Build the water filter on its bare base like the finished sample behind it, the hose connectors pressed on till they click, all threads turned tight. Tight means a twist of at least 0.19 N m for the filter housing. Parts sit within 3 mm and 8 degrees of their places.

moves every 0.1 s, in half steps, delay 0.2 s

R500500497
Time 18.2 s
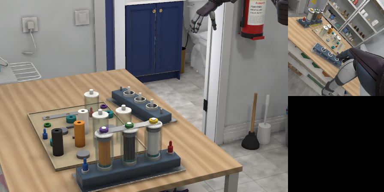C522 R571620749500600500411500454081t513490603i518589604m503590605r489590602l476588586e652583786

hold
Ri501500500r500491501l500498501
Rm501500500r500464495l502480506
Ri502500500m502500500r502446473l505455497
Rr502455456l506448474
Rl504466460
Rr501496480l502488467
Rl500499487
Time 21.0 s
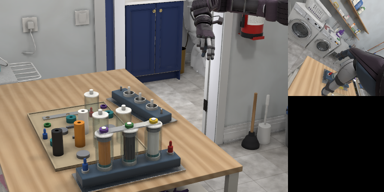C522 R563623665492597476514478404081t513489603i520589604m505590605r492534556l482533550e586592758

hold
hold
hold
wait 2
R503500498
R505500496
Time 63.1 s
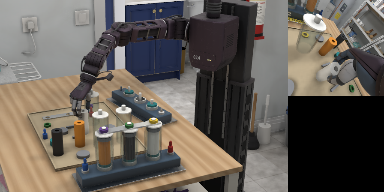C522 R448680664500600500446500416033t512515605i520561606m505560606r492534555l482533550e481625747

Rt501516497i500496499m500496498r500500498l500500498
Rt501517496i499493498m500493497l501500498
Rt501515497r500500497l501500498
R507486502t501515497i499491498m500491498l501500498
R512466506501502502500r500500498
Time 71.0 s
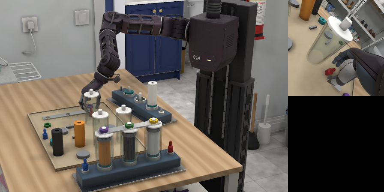C522 R452692702500600500411500454033t512515605i520561606m505561606r492534555l482532550e471621776

Rt500505500i500493500m500494500
R503498500t500505500i500493500m500494500
Rt500505500i500493500m500494500
Rt500505500i500493500m500494500
Rt500506499i500493499m500494499
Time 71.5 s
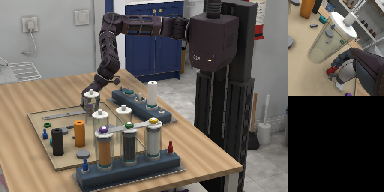C522 R452693702500600500411500454017t513522605i520551606m505552606r492534555l482532550e471622775

Rt500506500i499494499m500494499
Rt500505500m500494500
Rt500503499m500498499
Rt501508497i499497498m500496497r500500498l500501499
Rt501509496i499496498m499496496l501500498
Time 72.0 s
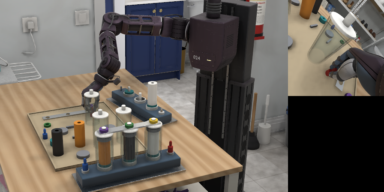C522 R452693702500600500411500454005t513526605i520543606m505546607r492534555l482532550e471622775

Rt501509497m499494497r500500497
Rt500506499i499496499l501500498
Rr500500498l500500498
Rm500495498r500500498l500500498
Rt501507498r500500498l500500498
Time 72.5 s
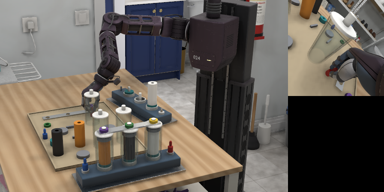C522 R452693702500600500411500454004t513527604i520542605m505546606r492534552l483533547e471622775

hold
R508490504501498502500
R522474509
R542456516500494503500
R566444526498490501500
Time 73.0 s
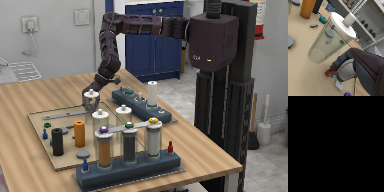C522 R453692702500600500411500454004t513527604i520542605m505546606r492534550l482533545e471622775

R584438530500486503500e500466537
R593434528500486503500t500508498i499496499r500501499l500501499e503464530
R596432521500484503500t500509497m500494497e508458517
R598432514500484503500i499495498r500501498e509456508
R599430506500484503500t501510498m500493497l500501499e517440490
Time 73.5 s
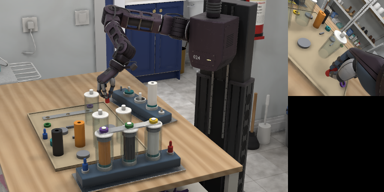C522 R470678708497600499416497446004t512528604i520542605m505546606r492534550l482533545e471615783

R600430498500484503500r500501498e527424475
R599430489500484503500l500501499e538410467
R597430483500484503500e550404460
R597430476498482501500e556410458
R597436466497482502500e565412454
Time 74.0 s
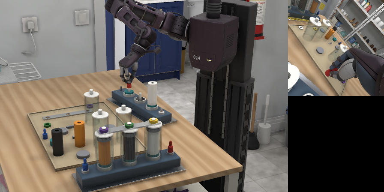C522 R493662708495600497424494435003t512528605i520541605m505546607r492535548l482535543e476599779

R595446457497482502500t501507498i499497499m500494497e566428448
R595454447498484504500r500500501e565448440
R589476442498484501500t502508498l500500501e554472432
R577506443498486501500t502509497i498496498
R553546458498490501500t502510497m499493496r499501500
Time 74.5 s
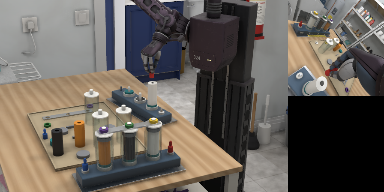C522 R515648698492600494434491425003t512528605i520541605m506547607r492535548l482535543e491580767

R528582477498494501500t501508498l500500499
R510606493t501506498i499497499m499494497l501500500
R501612502t501507498m499496499e491566442
R501598502m499497499r500499501e495560449
R503576500i499496499l500499501e497548462
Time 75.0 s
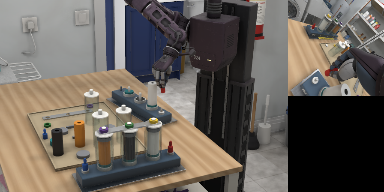C522 R524664691492599493439490421003t512528605i520542605m506545606r491536548l482535544e497585750

R503548500
R503522500
hold
hold
R503498500502500506500
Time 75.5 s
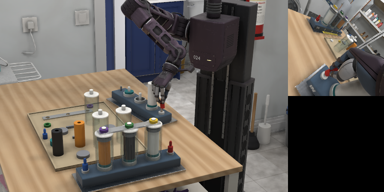C522 R524678691492599493439490421002t512528605i520541605m505545606r491535549l482534545e496596741

R504498499505500514500
R506500498508500517500
R506500498508502517500
hold
hold
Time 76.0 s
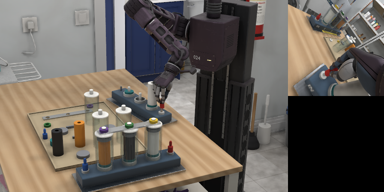C522 R524678691484599496440488421002t512528605i520541605m505545606r491535549l482534545e499595739

hold
hold
Rt500508498i499495498
R502500499
hold
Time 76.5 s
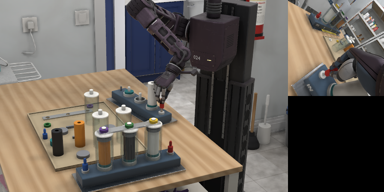C522 R524678691481598498440487421002t512528605i520541605m505545606r491535549l482534545e501595737

hold
hold
R503502500498500501500
R503504500498500504500
R503508500
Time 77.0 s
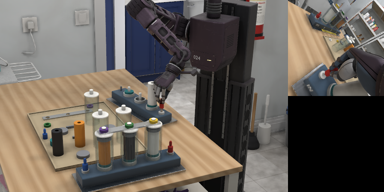C522 R524678691481598498440487421001t511529605i520539605m505546606r491535549l482534545e501595737

R503510500
R503510500
R503510500
R503512500
R503514500t502508497m500495498
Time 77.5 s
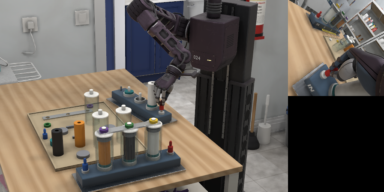C522 R524680691480598497440485421001t511529604i520539605m505546606r491535549l482534545e502596735

R501514502t502509497i498496498r500500499l501501499
Rt503509497i498497499m500493497r500501499
Rr500501498l500501499
Rt502508498l500500499
R503506500i499495498l500500499
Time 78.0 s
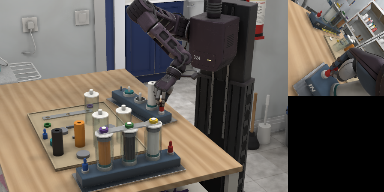C522 R524681691480598497440485421000t511530604i520540605m505546606r491536548l482535544e502598735

hold
R503510500
R503516500
R503520500
R503524500e503512490
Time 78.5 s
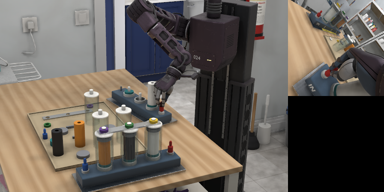C522 R524681691479598496440485421000t511530604i520539605m506546606r491536547l482535543e502598735

R501526502e503514490
R501530502502498499500t503507498i498498499e504516489
R501528502e498520491
R501532502e502522489
R499502496500500500500
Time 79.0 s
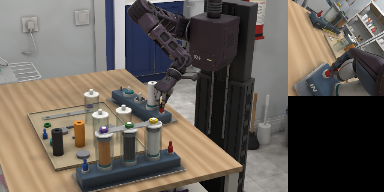C522 R524683690479598495441483421000t510529604i520539604m505546606r491536547l482535543e502598734

R499502498503500498500r500500501l501500501
hold
Rt503511497l500500501
hold
hold
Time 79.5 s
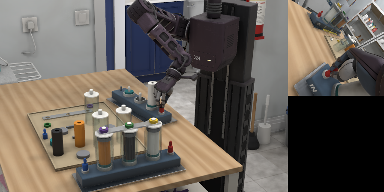C522 R524683690480598496441484421001t510528604i519539604m506545606r491536548l482535544e502598734

hold
R501502502r500500499l500500499
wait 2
Rt502508498i500498499m499495498
R501500502t501503500i500499500m500498500
R501498502t500499500i500501500m500501500
R500494500t500496500i500503500m500503500
R502476499t500494499i500506500m500505499
R500452500t501483499i501523499m500519498r500498502l501498502
R501422502t502473499i501539498m500528499r500498505l501499504
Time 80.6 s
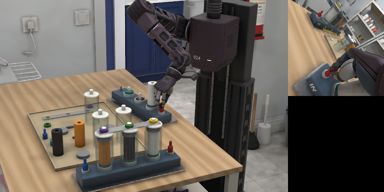C522 R524682690480598496441485421005t510526605i519540605m505547606r491536547l481535543e502598734

R495404504502502499500t502474500i501531500m500528499r500500504e512420553
R469404508502504499500t501485500i499521500m500518500r500500503l500500502e506414572
R440416513500506497500m500508500r500500502l500500501e483434588
R412442518502508496500l500500501e451476591
R394468522501510494500i500501500r500500502e433508587
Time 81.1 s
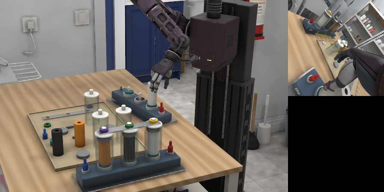C522 R520663691480598497439485422068t512498604i520578605m506579605r492535552l482534547e503584745

R387490522501510494500l500500501
R387504522501510494500r500500502l500500501
R388510521502510496500l500500501e434554572
R389512522500512497500l500500501e435566570
R385512523499512496500e440574570
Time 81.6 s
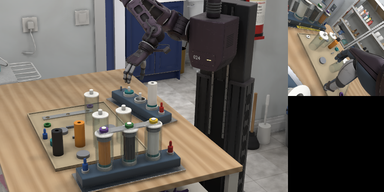C522 R494657697485599499433489427070t512498604i520580605m506580605r492534554l482533548e488584766

R385510523499512496500l501500501e453564565
R385512523499510496500e463562557
R388514523499510496500e470564550
R391522524499510496500l500499501e475562541
R392532523499512496500
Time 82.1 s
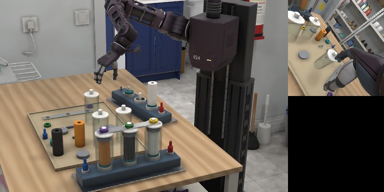C522 R466660702490599500426492433070t512498604i520580605m506580605r492534555l482533549e476600782

R394540522499512496500
R394542522500510497500
R396542520500510497500
R396542520499510496500
R396544520498510497500
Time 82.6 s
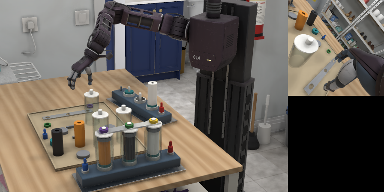C522 R439669708494600501420496440070t512498604i520580605m506580605r492534555l482532550e471612788

R396544520498510497500
R398544521498510497500
R406540518498510497500
R425536513499508498500
R450530507499506498500
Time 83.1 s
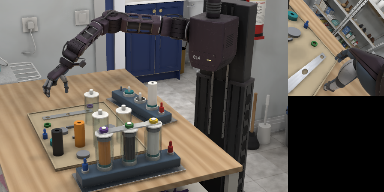C522 R414680714499600501415499447070t512498604i520580605m506580605r492534555l482532550e470621783

R477518502
hold
hold
hold
hold
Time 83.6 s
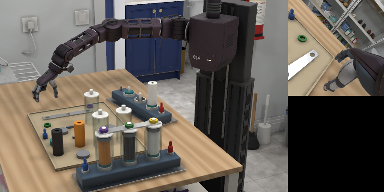C522 R404686715500600500413500450070t512498604i520580605m506580605r492534555l482532550e471628775

hold
R503496498
hold
R504496499
hold
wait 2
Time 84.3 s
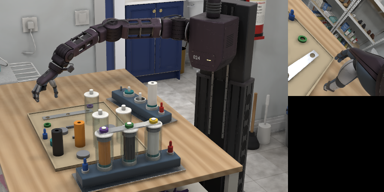C522 R404685715500600500413500450070t512498604i520580605m506580605r492534555l482532550e471628774

B501502505
B505507519
B510513537
B513518552
B514521558
B513520553
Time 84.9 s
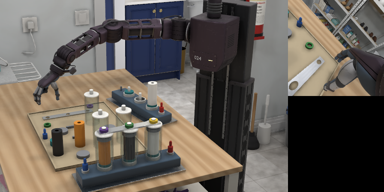C522 R409685703500600499416500446070t512498604i520580605m506580605r492534555l482532550e472628765

B510515540
B506508522
hold
hold
hold
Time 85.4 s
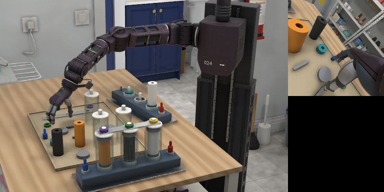C522 R428685663500600500426500433070t512498604i520580605m506580605r492534555l482532550e479628737

hold
hold
hold
hold
R502504503500506500500
